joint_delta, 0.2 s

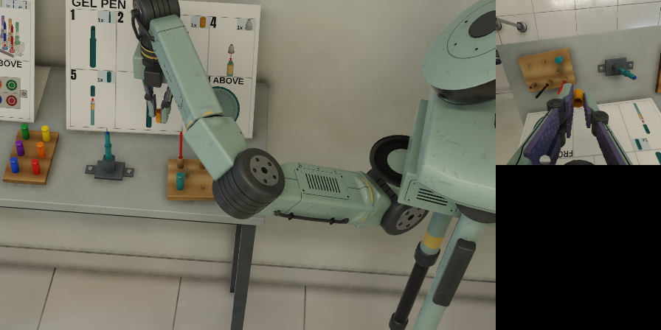R joints -45 116 71 86 63 109 34, 716 -35 200, -1 -1 -100, 99 11 -1, 13. Torso joints 582. Camera 313 1101 1341, 12 -67 -73, -96 -26 7

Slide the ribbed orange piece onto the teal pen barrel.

R559499544379545509564487
